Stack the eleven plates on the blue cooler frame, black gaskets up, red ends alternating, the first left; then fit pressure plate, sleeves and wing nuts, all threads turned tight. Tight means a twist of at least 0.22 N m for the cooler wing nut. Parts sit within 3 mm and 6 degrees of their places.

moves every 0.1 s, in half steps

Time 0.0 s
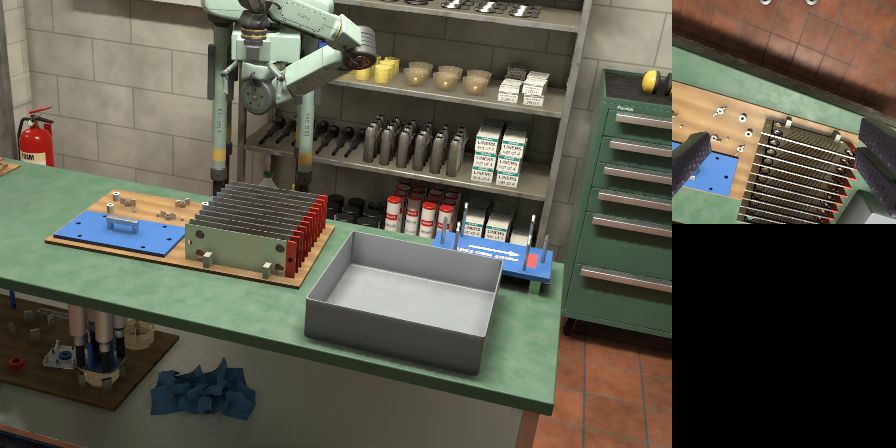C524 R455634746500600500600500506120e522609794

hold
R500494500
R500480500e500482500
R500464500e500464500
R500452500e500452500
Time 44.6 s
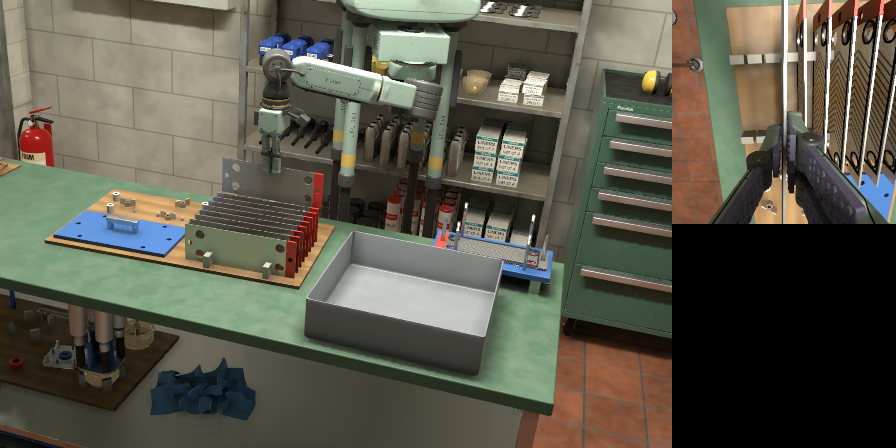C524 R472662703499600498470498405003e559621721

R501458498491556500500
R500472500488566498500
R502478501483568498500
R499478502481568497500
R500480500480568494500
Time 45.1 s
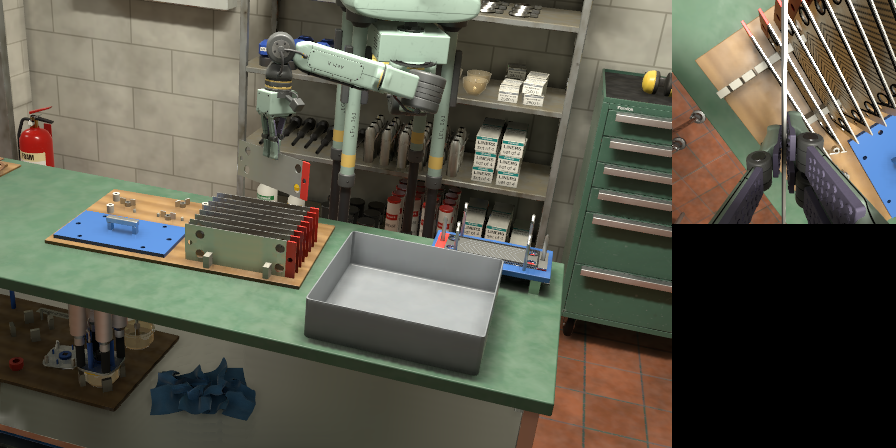C524 R473654703497599487424490436003e561617722

R500480500477568492500
R500480500475568491500
R500478500474564489500e513488505
R500480500472564485500e513490505
R500480500470562484500
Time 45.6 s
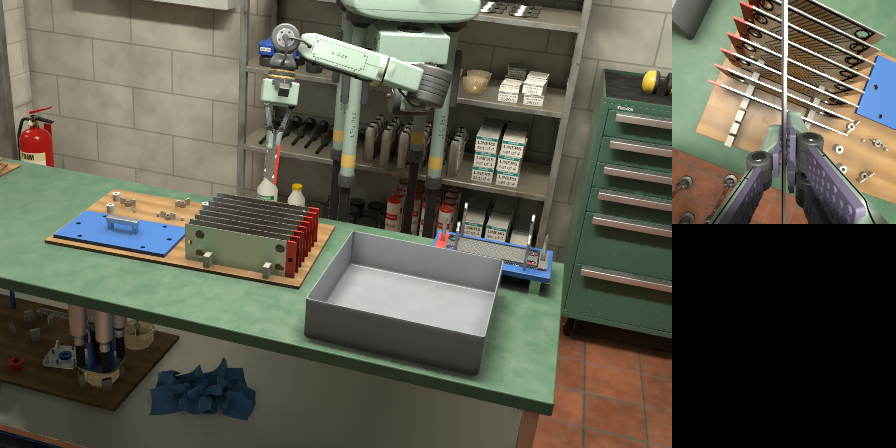C524 R473649703493595468401490492003e564613723

R500480500469560481500
R500480500467560478500
R500486500465560477500
R501494498464556474500
R500500500461554470500e515488506
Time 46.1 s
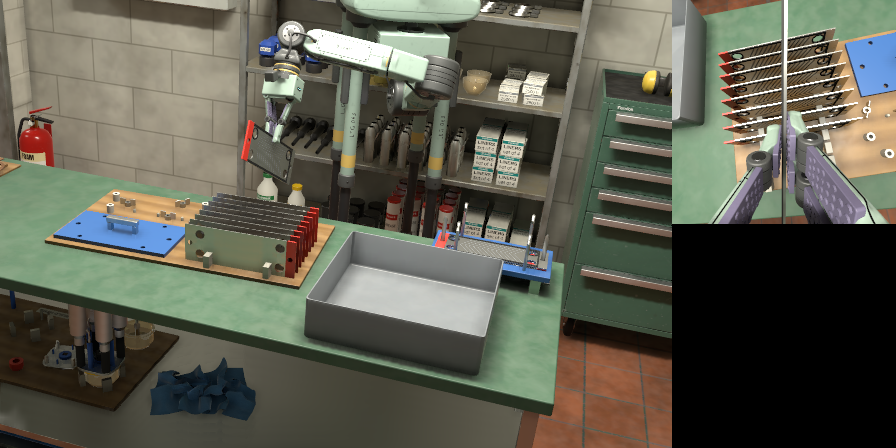C524 R473645702488583446411515543003e569608725

R500506500461550468500e505510496
R500514500461548468500
R501526498460544465500e504516493
R500534500457542461500e499516493
R499542502456540459500e493506496
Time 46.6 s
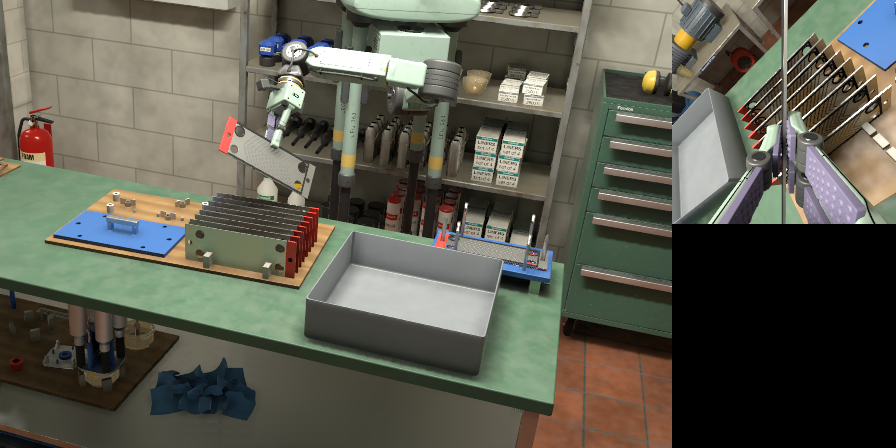C524 R473650702483563425446558561003e570611724

R500546500456536459500e488506498
R502550501454532458500e478512495
R499558502454526458500e463506496
R499566502448522461500e444498500
R499568502446516469500e426504499
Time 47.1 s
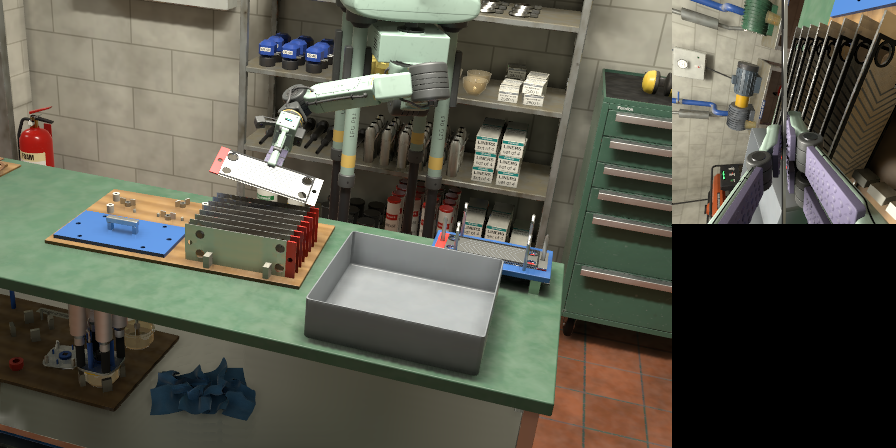C524 R472663702480539410485590542003e562612724

R500570500450510478500e414512500
R500566500459506487500e417530499
R500554500473502495500e441538496
R501540503488502498500e465528497
R500526500496500500500e479512500
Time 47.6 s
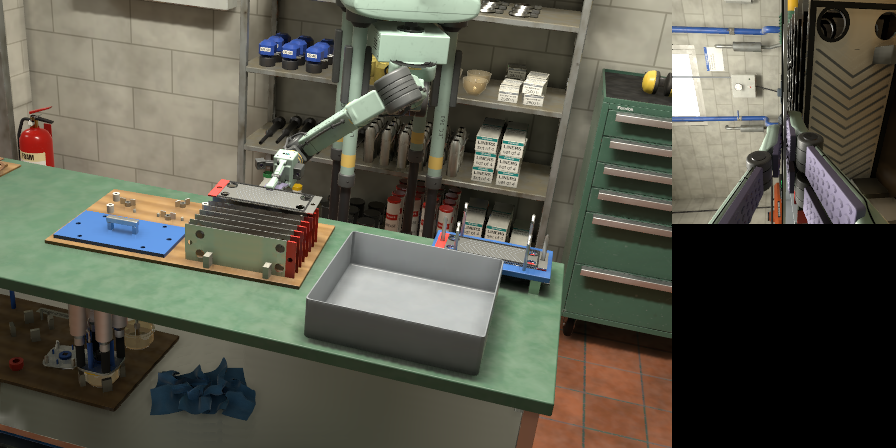C524 R472680702477507403501600507003e545618723

R500514500e488506501
R500508500e493502501
hold
hold
hold
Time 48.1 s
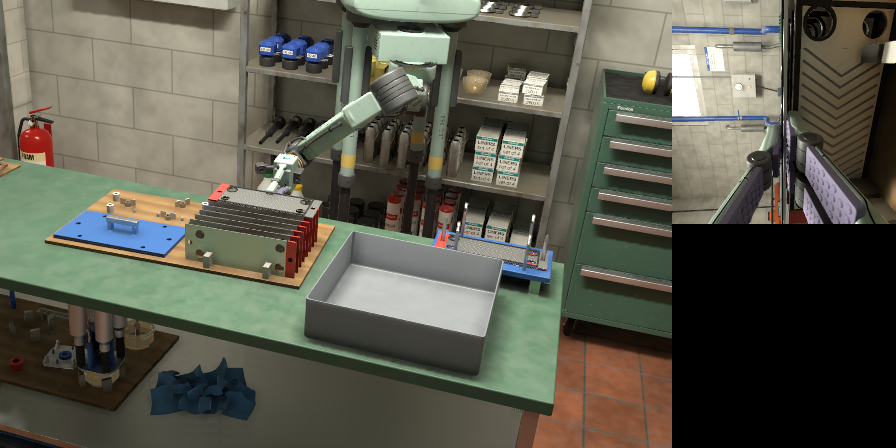C524 R472682702477507403501600507003e543619723

R500500500498500499520
hold
hold
hold
hold
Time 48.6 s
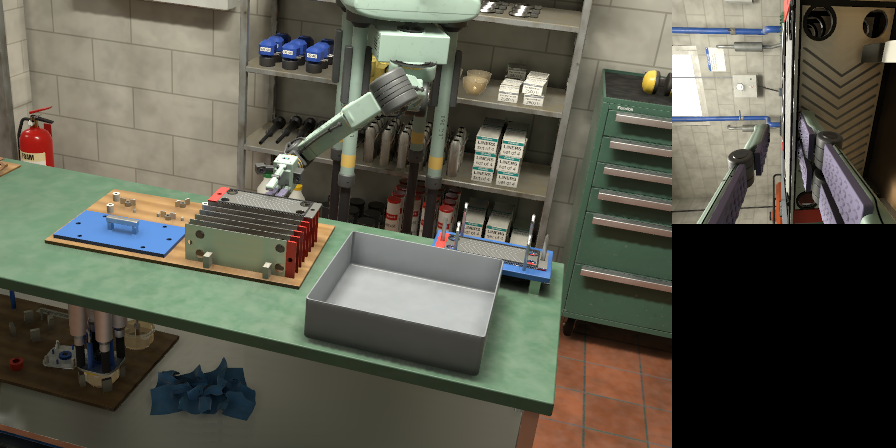C524 R472682702477506403501600506026e543619723

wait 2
R500502500
R502502505
R504500514
R506496523504500500540
R507492533510500498540
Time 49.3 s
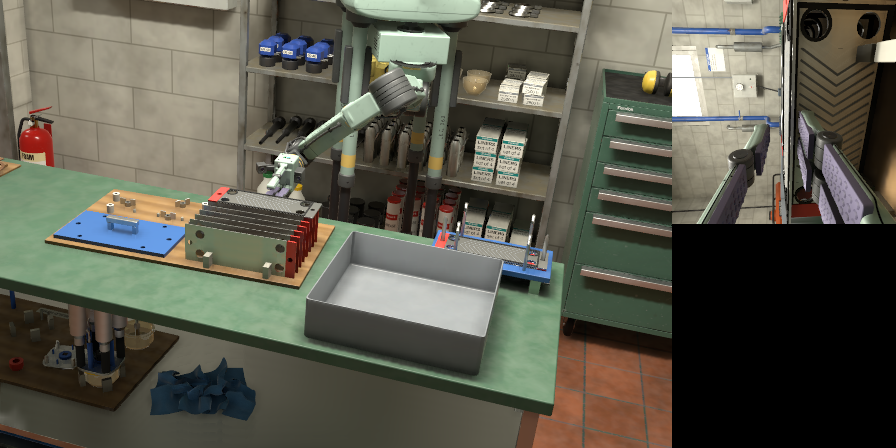C524 R473682705477507403501600507026e542619723

R508482532522500493540
R507468522535500489540
R503462504549500488540
R496464486558500485540e607484495
R492470468563500484540e604538483
